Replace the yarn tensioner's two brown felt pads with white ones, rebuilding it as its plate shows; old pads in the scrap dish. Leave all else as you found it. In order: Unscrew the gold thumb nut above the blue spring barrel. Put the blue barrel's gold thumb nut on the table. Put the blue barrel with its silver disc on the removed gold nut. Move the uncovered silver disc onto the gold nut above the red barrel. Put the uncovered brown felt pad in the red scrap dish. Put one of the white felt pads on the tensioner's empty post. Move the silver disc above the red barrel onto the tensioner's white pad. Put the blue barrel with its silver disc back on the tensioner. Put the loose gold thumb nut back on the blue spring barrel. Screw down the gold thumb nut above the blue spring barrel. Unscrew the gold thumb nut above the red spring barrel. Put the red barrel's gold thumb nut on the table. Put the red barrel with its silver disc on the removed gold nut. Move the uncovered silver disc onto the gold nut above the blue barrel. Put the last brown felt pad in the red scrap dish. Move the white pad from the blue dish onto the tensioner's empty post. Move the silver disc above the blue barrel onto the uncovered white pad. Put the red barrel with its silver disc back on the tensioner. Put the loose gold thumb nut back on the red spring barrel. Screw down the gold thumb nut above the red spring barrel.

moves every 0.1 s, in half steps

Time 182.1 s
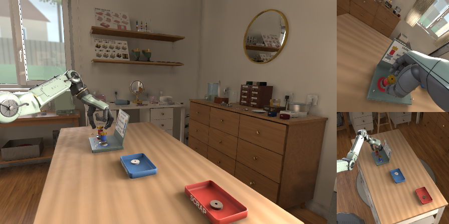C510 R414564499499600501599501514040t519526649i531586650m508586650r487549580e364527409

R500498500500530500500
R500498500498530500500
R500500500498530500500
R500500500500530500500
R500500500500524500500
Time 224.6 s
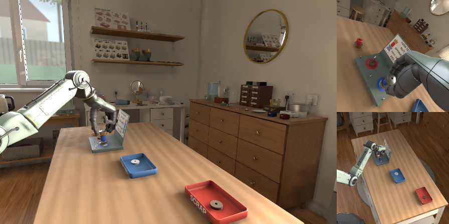C510 R425563475500600500558500581042t520525648i531587650m508587650r487548576e373545383

R498464502r500500504
R483460511
R465470524
R453482543
R452492559
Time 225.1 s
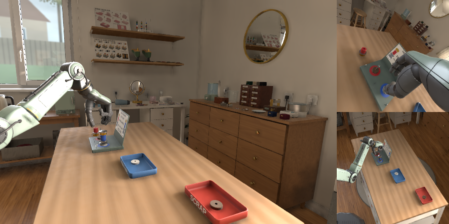C510 R417555483500600500558500581042t520525648i531587650m508587650r487548580e372542388

R468498570
R488502573
R500512562
R504526542
R503524520
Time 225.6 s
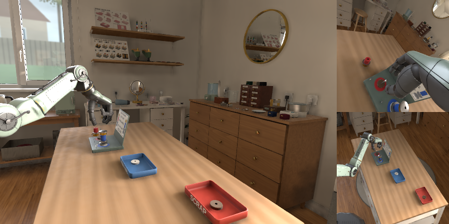C510 R415558498500600499558501581042t520525648i531587650m508587650r487548580e371535398

hold
R502500500502500500500
hold
hold
Rt500498501i500503501m500498499
Rt499489502i497514502m499485490
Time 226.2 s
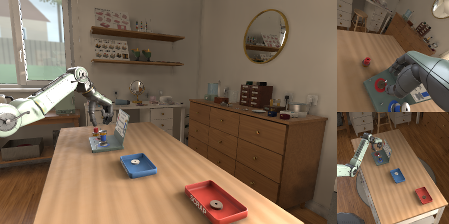C510 R415559499500600500558500581043t520525649i531588650m508586649r487548580e371535398

Rt500475502i495527501m499471470
Rt500468499i491531498m500473455
Rt501473497i493523496m502483454
Ri494511497m501495472
hold
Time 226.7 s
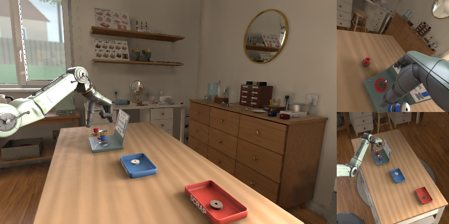C510 R415559499500600500558500581079t520490648i522622650m508553597r487548580e371535398

Rm500499496
Rt499500500i500499500
R500506500t500504501i500495501
R500514500t500507501i500492501
R500518498t500510501i500493500
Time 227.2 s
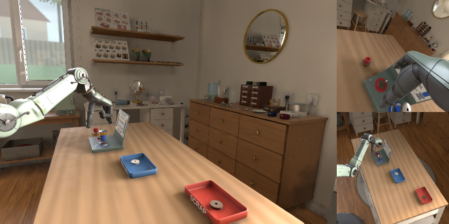C510 R415560499500600500558500581073t520491648i520614652m508552590r487548580e371536398

R500516498t500510500i500496498
R500516500t500511500
R500516500t500511500i500496499
R500516500t500510499i500493500
R500516500t500510495i500490496
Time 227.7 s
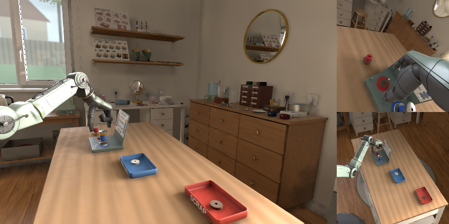C510 R415565499500600500558500581052t520508649i520606650m508552590r487548580e370537397

R500514500t501510487i500490490
R500514500t502511482i501491485
R500516500t501506488i502491485
R500518500t501504492i501496492
R500516498t500503497i501496496
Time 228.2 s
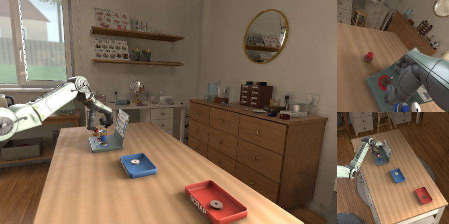C510 R415570499500600500558500581030t522522631i522590632m508552590r487548580e370538396

R500514498t501507497i500498501m500500499r500500499
R500516500t499500500i500501500m500501500r500501500
R500516500t500499500i500500499r500500501
R500516500t500506498i501492495m500500499r500500499
R500516500t501500500i500501500m500499500r500500499
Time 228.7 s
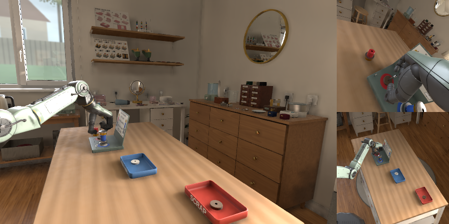C510 R415574499500600500558500581025t522526629i522587630m508553589r487548580e370539395

R500514500t500499500i500501500r500500501
R500514500m500500501r500500501
R500516500
R500516500
R500516500
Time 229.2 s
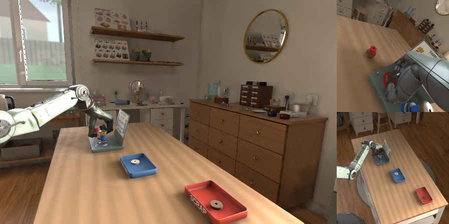C510 R415579499500600500558500581026t522525629i522588630m508552590r487548580e369539394

R500516500
R498514498
R498514498
R500510500
hold
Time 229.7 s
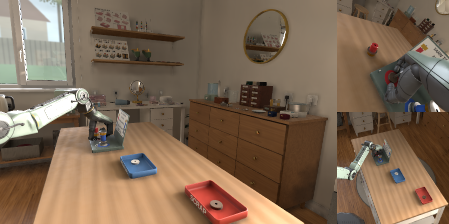C510 R415582499500600500558500581026t522525629i522587629m508552590r487548580e369540393

Ri500501501
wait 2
Rt500504500i500497501
Rt500505500i500496501
Ri500496501
Rt500503500i500496500
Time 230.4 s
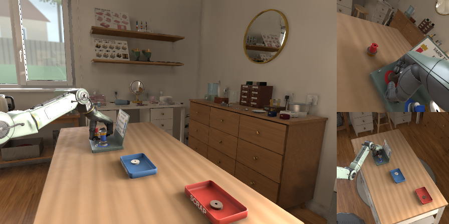C510 R415582499500600500558500581019t522529629i523583630m508552590r487548580e369540393

Ri500496500
Rt500502500i500496500
Rt500497500i500496501
Rt500499500i500500501
Rt500502499i500499499m500500498r500500498
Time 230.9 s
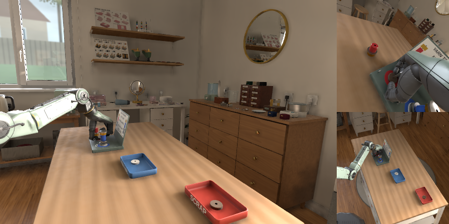C510 R415582499500600500558500581018t522529629i523579630m508552590r487548580e369540393

Rt501506498i501497498m500499496r500500496
Ri501496498
Rt501505499i501494499m500500496r500500496
Rm500500496r500500497
Rm500500496r500500497
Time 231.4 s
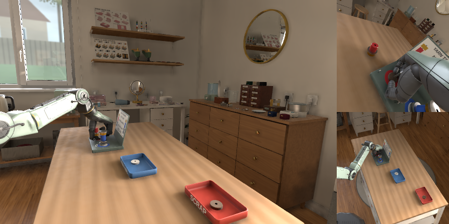C510 R415582499500600500558500581014t523532628i524578630m508552583r487549574e369540393

Rt500505499m500500496r500501497
R500494500m500500496r500501497
R500484500
R500474500i501494498m500501497r500501497
R500472500
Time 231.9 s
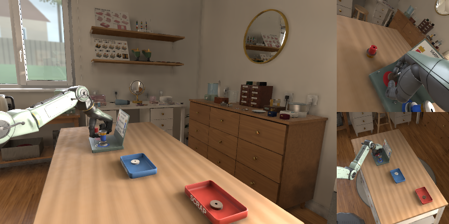C510 R415579499500600500558500581013t522533629i524578630m508552578r487550570e369540394

R500472500
R500472500t500505498m500501499r500501499
R500472500
R500472500
R500472500t501506498i501494498m500500499
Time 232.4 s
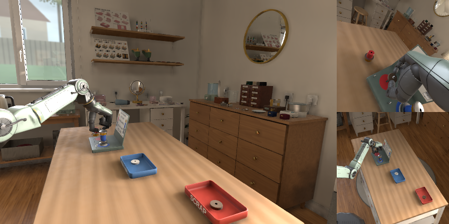C510 R415572499500600500558500581013t522533629i524578630m508554577r486551568e370538395

R500472498
R500474500
R500474500
R500474500
R500470498
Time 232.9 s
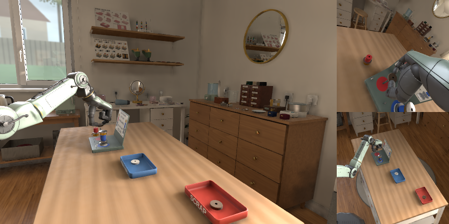C510 R415564499500600500558500581013t522533629i524577630m508554576r486551568e370537397

R507464484
R518460465
R529470446500502500500
R536486432
R539500424
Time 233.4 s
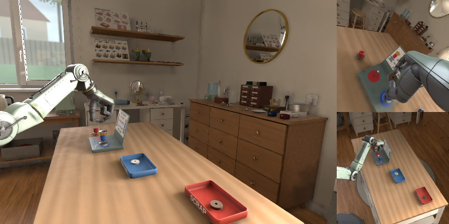C510 R421556488500600501559499581013t522533629i524577630m508554576r486551568e373539392

R541508418
R543514412500502502500
R545516409
R550514407498502500500
R549514409498502500500
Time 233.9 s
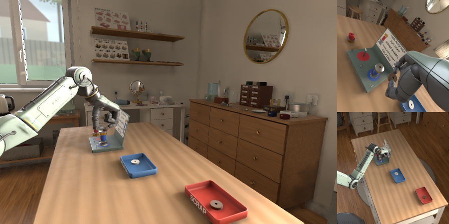C510 R435560461500600501560499580013t522533629i524577630m508554576r486551568e376547377

R551514411
R555514413498502500500
R561512415
R563512418498502500500
R567514420
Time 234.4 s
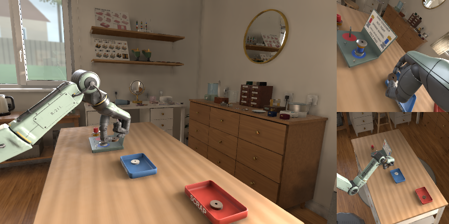C510 R451563437500600500561500579013t522533629i524577630m508554576r486551568e379551364

R571514424500502500500
R574512426
R576512428500502500500
R578512432
R582512437498502500500
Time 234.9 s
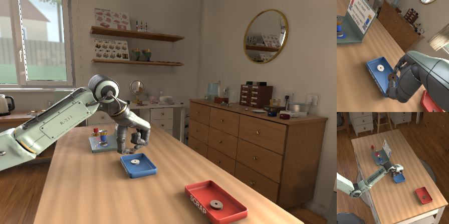C510 R470567419499600501562500578013t522533629i524577630m508554576r486551568e387550357

R586510441
R587510443500502498500
R587510445500504498500
R587510447
R589510447
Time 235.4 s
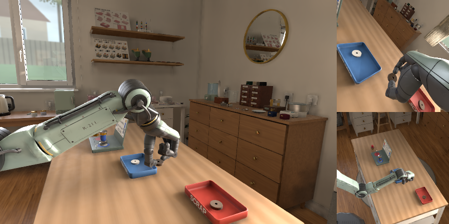C510 R496570402499600500564500577013t522533629i524577630m508554576r486551568e402542353

R589512447500502498500
R589510447
R589510447
R583510451500502498500
R575508456
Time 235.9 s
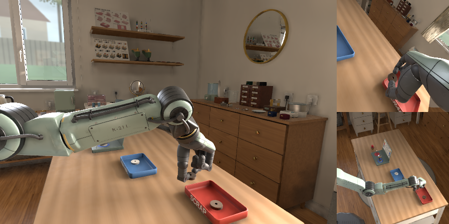C510 R518573388499600501564500576013t522533629i524577630m508554576r486551568e419528348

R562510464
R550514471
R533524482
R516530493498502498500
R506524500
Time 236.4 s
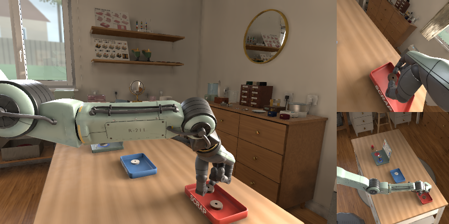C510 R530579381499600500565500576013t522533629i524577630m508554576r486551568e430516345

R502510502
hold
hold
R498510502
R498518502
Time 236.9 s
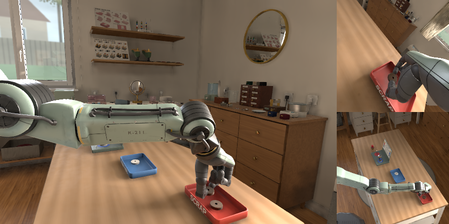C510 R530581381499600500565500576013t522533629i524577630m508554576r486551568e430516345

R500514502
hold
hold
hold
Rt500503499i500497500
Rt501500500i500499500
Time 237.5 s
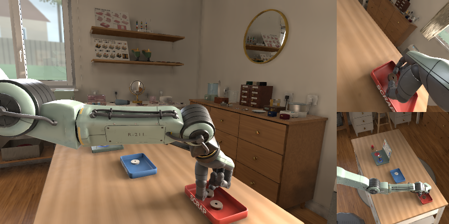C510 R530582382500600500565500576013t522533629i524577630m508554576r486551568e430515345

Rt500499500i500501500
hold
Rt500499500i500501500
Rt500498500i500502500
Rt500494501i500505500
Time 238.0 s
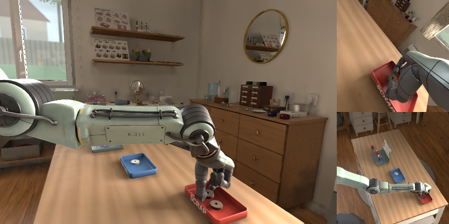C510 R530582382500600500565500576016t523532629i524579630m508554576r486551568e430515345

Rt500496500m500499502r500499502
Rt500498499i499503500m500499506r500498505
Rm500499505
R500494500
R500480500
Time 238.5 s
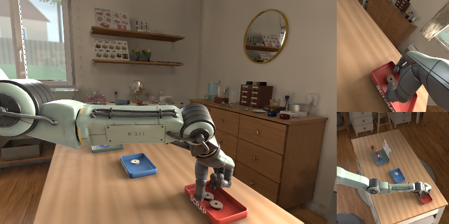C510 R530581382499600500565500576021t522528629i523583630m508552581r487549573e430516345

R500462498m500500503r500500502
R500448498m500500506r500499504
R500448500t500501500m500500506r500499505
R500458500500500500500m500500505r500500504
R500474500
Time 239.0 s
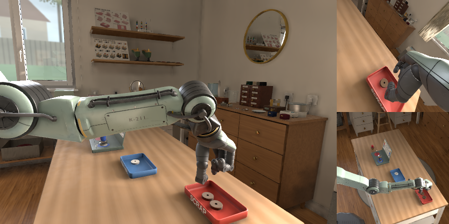C510 R530569381500600500565500576020t522528629i523583630m508552588r487549578e429516345

R498490500i500501500r500500502
hold
Rm500500501
hold
R492500508500496500500t500496500i500503500
R477500519500492500500t499493502i499507502
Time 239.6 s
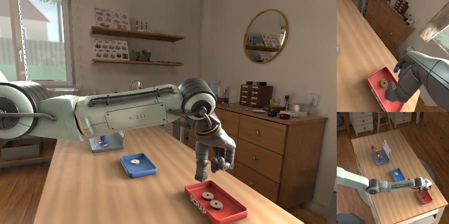C510 R530568382500600500565500576020t522529629i523584630m508552590r487548580e429517345

R458502536500486500500t496490508i498509507
R441502551500480500500t497492509i497508509
R428502560500478500500t496495507
R424502564500476500500t500498503
R424504564500474502500
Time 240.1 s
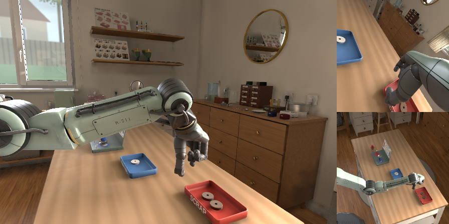C510 R513569396501600500550500587038t518517638i520596640m508552590r487548580e419528350

R426504564502474502500
R424502564502476502500
R424502564500476502500
R424502564500474502500
R424502564500474502500
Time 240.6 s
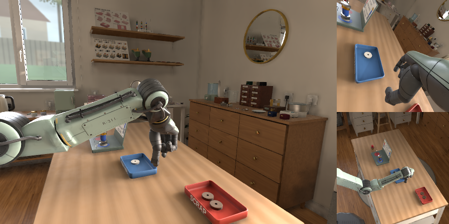C510 R492570413500600500527500596038t520517639i520596640m508552590r487548580e410535357

R426502564500476500500
R426504562500476502500
R433504556502478502500
R443504549502482500500
R458512536500486502500
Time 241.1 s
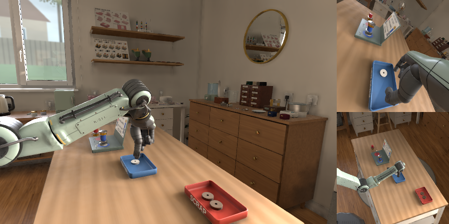C510 R474570428501600500508500600038t520517639i520596640m508552590r487548580e402539363

R471520524500490502500
R483520513
R494512504500498500500
hold
R500500500
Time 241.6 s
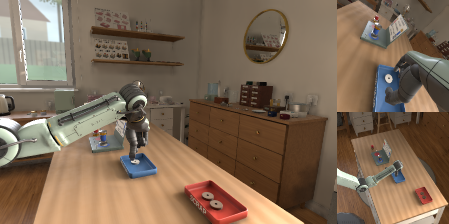C510 R469574433500600500501500600038t520517639i520596640m508552590r487548580e400540364

hold
R500506500
R500516498
R500528498
R502536500
R500532496
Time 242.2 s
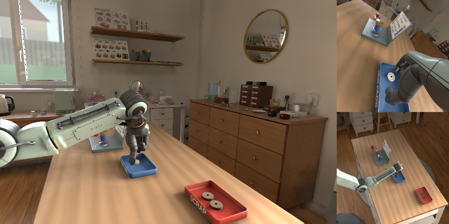C510 R469580433500600500501500600038t520517639i520596640m508552590r487548580e399541364

R501516490
R501504486
R499502484
R499502488
hold
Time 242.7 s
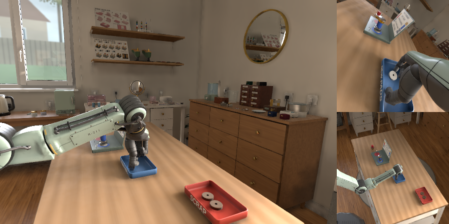C510 R469582430500600500501500600038t520517639i520596640m508552590r487548580e398543362

hold
hold
R502498506t501503494i501497495
R501498512t502507490i502493490
R503498514t502509491i502491492
